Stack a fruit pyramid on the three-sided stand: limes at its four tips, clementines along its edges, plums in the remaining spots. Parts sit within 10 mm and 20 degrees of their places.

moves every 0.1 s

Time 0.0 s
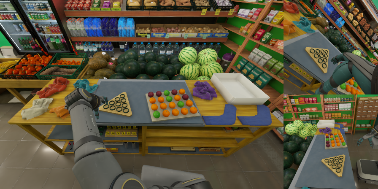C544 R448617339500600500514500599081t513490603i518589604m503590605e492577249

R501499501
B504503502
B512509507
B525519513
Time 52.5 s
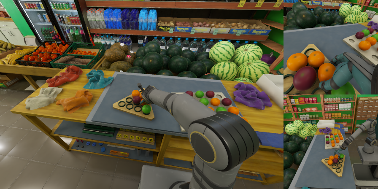C543 R505629370450581529580531551053t513505604i518571605m503571605e536552275

R508490497t500492500i500511500m500509500
R519480496499500498500t500492500m500510500
R530473497499498496500
R546469498497496492500
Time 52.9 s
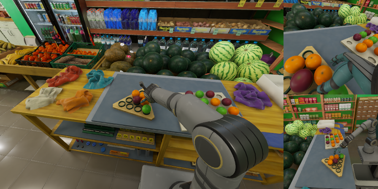C543 R509625369451582529580530552072t512497604i518582605m503581606e538551272

R559470500496493488500
R569473502495491484500
R574477504495489481500
R577481504494488479500
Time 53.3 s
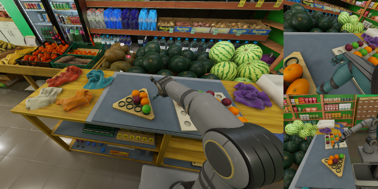C543 R524617369459588523580522556073t512496604i518582605m503582605e541549268

R578484505494488478500
R579487505493488478500
R579491505493488478500
R579495505494488478500
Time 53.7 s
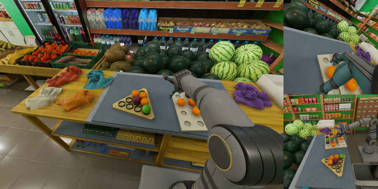C543 R551613371480597512575507566074t512496604i518582605m503582605e543550269

R578499506494489480500
R572504505495490482500
R564510505496492485500
R548514504497494490500
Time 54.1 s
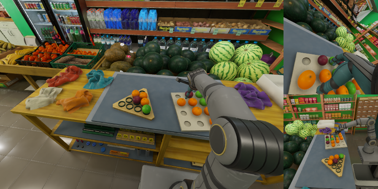C543 R573613372498600505568498574074t512496604i518582605m503582605e545551273

R533516503
R518513502499498497500
hold
hold
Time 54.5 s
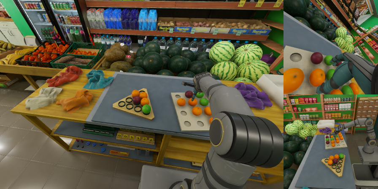C543 R582617373503600504565495576074t512496604i518582605m503582605e547552276

hold
hold
hold
R501520501t500506500i500495500m500495500
R501537501
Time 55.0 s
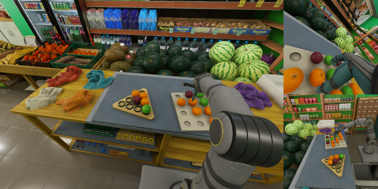C543 R582618373503600504565495576071t513497604i518581605m503581605e547552276

R501545501t500505500i500496500m500495500
R501538501t500505500i500495500m500495500
R501525501501500500500t500505500m500495500
Rt500505500i500495500m500495500
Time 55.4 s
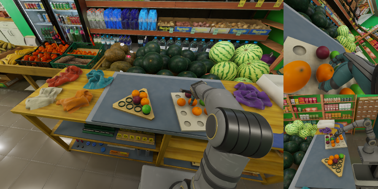C543 R582630373503600504565495576057t513504604i518574605m503574605e547554280

Rt500505500i500495500m500495500
Rt500499500i500495500m500495500
Rt500499500i500495500m500495500
Rt500501500i499500500m500499500
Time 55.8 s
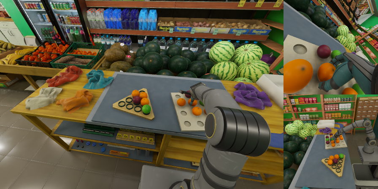C543 R582632373503600504565494576052t512504604i518570605m503569606e547554281

Rt500507500i500499500
Rt501511500i500496500m500499500
R500499500t501513499i500493499m500497499
R500492500m500496499
R498482500i500492499m500495499
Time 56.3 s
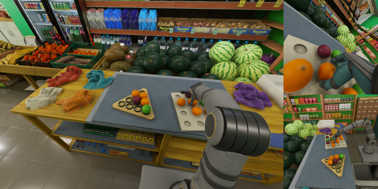C543 R582631373503600504565495576049t513508604i518570605m503569605e547554281

R490468501500497500500
R480457502500493500500
R464452503500489500500
R450452504500485500500
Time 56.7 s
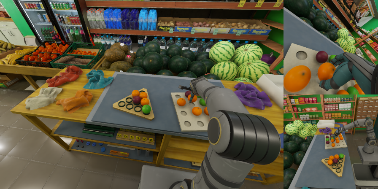C543 R578621374503600505561494579048t513508604i518569605m503568605e546552276

R437457505500482500500
R429464505500480500500
R424472505499478500500
R422478506500477500500
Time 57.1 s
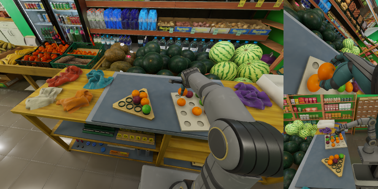C543 R558609375503600505545494589048t513508604i518569605m503568605e544550271

R420483506500476501500
R419488506500475501500
R418492506500474501500
R418496506500474500500
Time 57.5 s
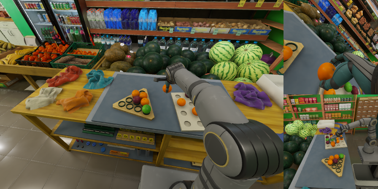C543 R534605377501600505521495598048t513508604i518569605m503568605e541550271

R418499506500475500500
R419502506500475500500t499511500
R419507506500476501500
R420511506500477501500
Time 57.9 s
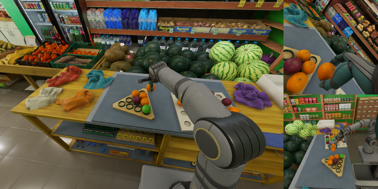C543 R509605379500600505495495600048t512508605i518569605m503568605e539552276

R421518506500479501500
R424524505500481500500
R434533504500484500500
R446539503500487500500
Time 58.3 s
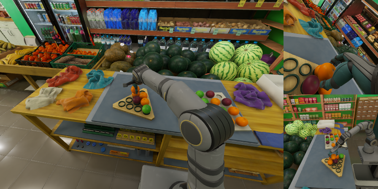C543 R489610380499600505477495597048t512508605i518569605m503568605e534556285

R465542502500491501500t501511499i499493500
R480541501
R492534501
R497526500
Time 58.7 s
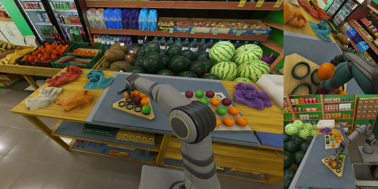C544 R478623379499600505468495594048t512508605i518569605m503568605e531559288

R500516500
hold
hold
hold
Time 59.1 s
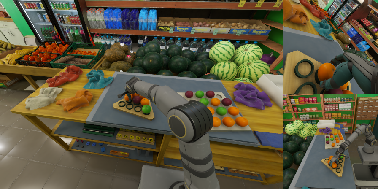C544 R478627379498600505467495594048t512508605i518569605m503568605e531560289

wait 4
R502498500
hold
hold
hold
Rt502511499
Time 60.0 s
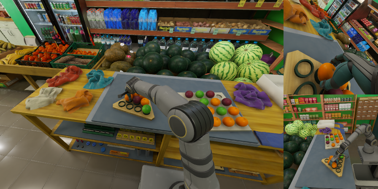C544 R478627379498600505467495594048t512508605i518569605m503568605e531560289

hold
hold
R501501500t500506500i500496500m500498500
R501503500t499500500i500499500m500501500
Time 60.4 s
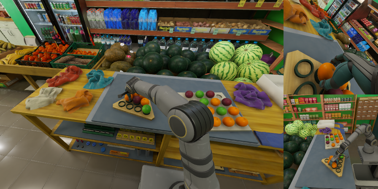C544 R478627379498600505467495594049t513508604i518569605m503568605e531560289

Rt499499500i500501500
Rt499499500i500502500m500502500
Rt500498500i500502500m500502500
R501499500t500498500i500503500m500503500
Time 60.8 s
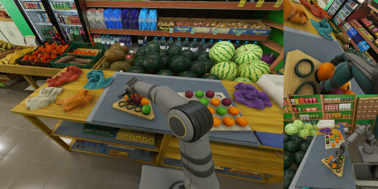C544 R478628379498600505467495594053t512505605i518572605m503571605e531560289

R501494500t500492500i500508500m500509500
R502487499t500492500i500510500m500511500
R510475498
R521466497
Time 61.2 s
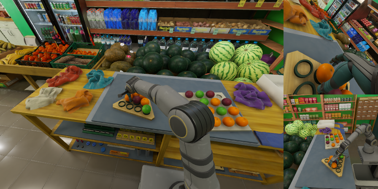C544 R479625379498600505467495594071t512497605i518581606m503581605e531559288

R540463496500499500500
R556464494500498500500
R569470492
R576476491500498500500
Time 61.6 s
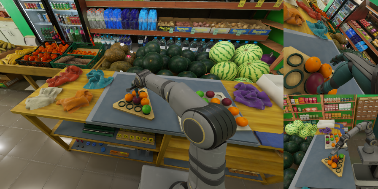C544 R493615378498600505466495594073t512497604i518582606m503582605e539554282

R579482491500498500500
R581487491500497500500
R581490492500497500500
R582493492500497500500
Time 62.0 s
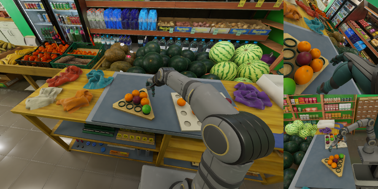C543 R515611377498600505464494593073t512497604i518582606m503582605e544552276

R582496492500497500500
R582499492500497500500
R582503491
R581507492500497499500
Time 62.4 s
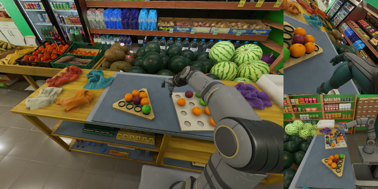C543 R536610375497600505462494592073t512497604i518582606m503582605e549551272

R575512492
R566516494
R549518496500499500500
R533519497
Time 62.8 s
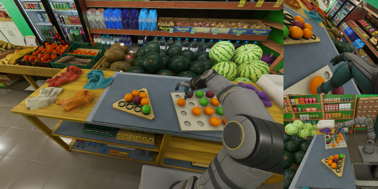C543 R558613373498600505460494591073t512497604i518582606m503582605e554552274

R518514499
hold
hold
hold
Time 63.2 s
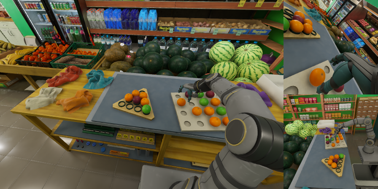C543 R564618372498600505459494591073t512497604i518582606m503582605e556553275

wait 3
R500500500
hold
hold
R499520501t501505500i500496500m501495500e508503504
R498537502
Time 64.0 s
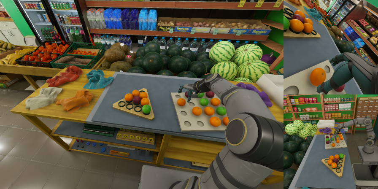C543 R564620372498600505459494591068t513499605i518580606m503580605e556553275

R498544502t500504500i500496500m500495500
R499538502t500504500i500496500m500495500
R499524501t500505500i500496500m500495500
R500513501i500496500m500495500
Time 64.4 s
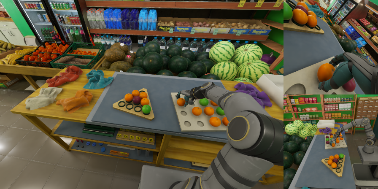C543 R563631373498600505459494591057t513505605i518575606m504574605e560555278

Rt500504500i500496500m500495500
R501502500t500504500i500496500m500495500
Rt500499500i500496500m500495500
Rt500499500i500496500m500500499
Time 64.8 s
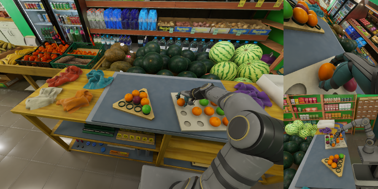C543 R563632373498600505459494591052t513505605i518571606m504570606e561555278

Rt500503500i500499500m500499500
Rt500508500i500497500m500498500
R500499500t500512500i500495500m500496500
R498492500i500493499m500495499
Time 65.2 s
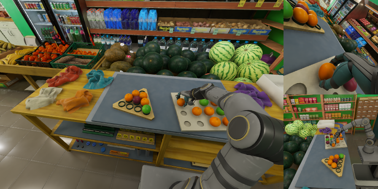C543 R563632373498600505459494591050t513508605i518570606m503570605e561555278

R494484500499499500500t500511499i500492499m500494499
R483474499500496500500
R469467498500493500500
R452464497500488500500t501511499
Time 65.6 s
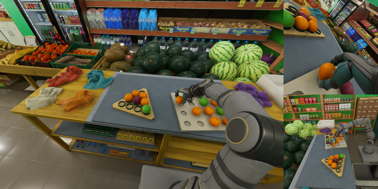C543 R558625372498600505455494589049t513508605i518569605m503569605e558554277

R440463495500484500500
R431466495500481500500
R426469494500478500500
R424474494500477500500
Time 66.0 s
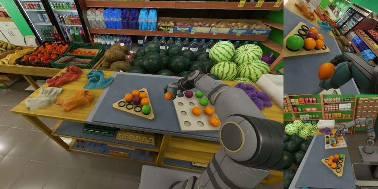C543 R541616371497600504442495581049t513508605i518569605m503569605e552552274

R423478494500475500500
R422482494500475500500
R421486494499474501500
R420491493499475501500
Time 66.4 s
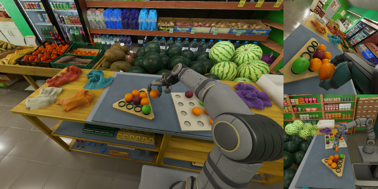C543 R514609369496600503421495561049t513508605i518569605m503569605e550552277

R420496494500475501500
R421505493500477500500
R424515494500478500500
R435527494500481500500
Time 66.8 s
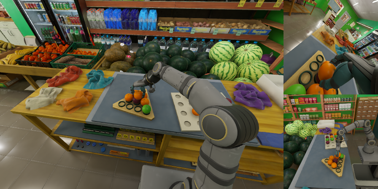C543 R491611367496600502408496540049t513508605i518569605m503569605e547556285

R448537496500484501500
R465541497500488501500
R479541498
R490534499
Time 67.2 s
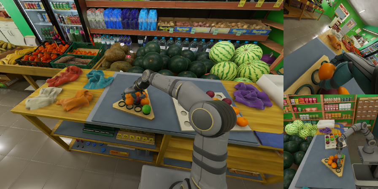C544 R481622364495600501404495528049t513508605i518569605m503569605e546560292

R496526499501498500500
hold
hold
R501502500
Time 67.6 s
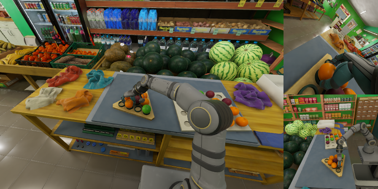C543 R479628366495600502404495527049t513508605i518569605m503569605e545563296

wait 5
R501499500
hold
hold
R502501501t500505500i500497500m500498500
R502502501t500501500i500499500m500499500
Rt500499500i500501500m500501500
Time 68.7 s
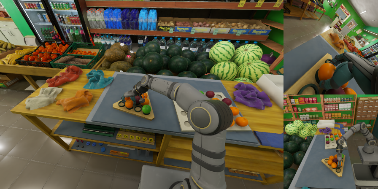C543 R479629366495600502404495527050t513507605i518569605m503569605e545563296

Rt500499500i500502500m500502500
Rt500498500i500503500m500503500
R501499500t500498500i500503500m500503500
R501494500t500492500i500508500m500508500
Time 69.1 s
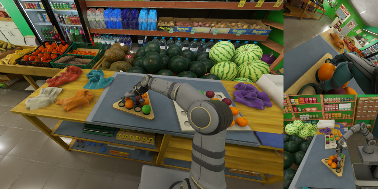C543 R479629366495600502404495527054t513505605i518572605m503572605e545563296

R503487500t500491500i500510500m500510500
R509475500
R519467500500501501500
R537465500500503501500
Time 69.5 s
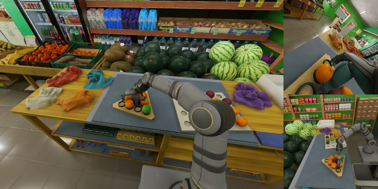C543 R481624366495600502404495527073t513496605i518582605m503582605e546562294

R556469501500505502500
R570476501501507502500t500501500
R577482501501508502500
R580486501501509502500
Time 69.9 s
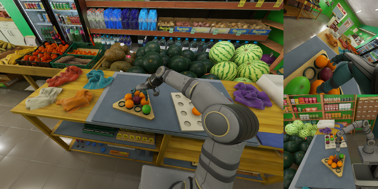C543 R498615367493600503406493533073t513497605i518582605m503582605e551557286

R581489501501510502500
R582491501501510503500
R582493501501511503500
R583494502502511503500
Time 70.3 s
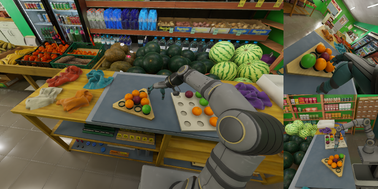C543 R519613367491600505409490541073t513497605i518582605m503582605e556555280

R582495502502512503500
R583496502502512503500
R583497502501512503500
R583499501501512503500
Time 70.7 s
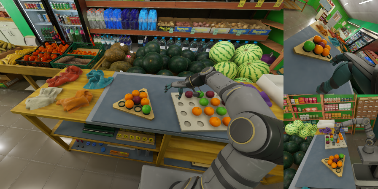C543 R547611368488599509416486553073t513497605i518582605m503582605e561555278

R582500501501511503500
R582502502502511502500
R582503502502511502500
R582505502502510502500
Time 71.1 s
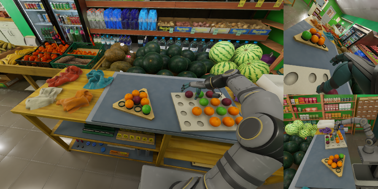C543 R571611369487598511423482562073t513497605i518582605m503582605e570559279

R581507503501510502500
R575511503501508502500
R566514503501507501500
R550516503501505501500
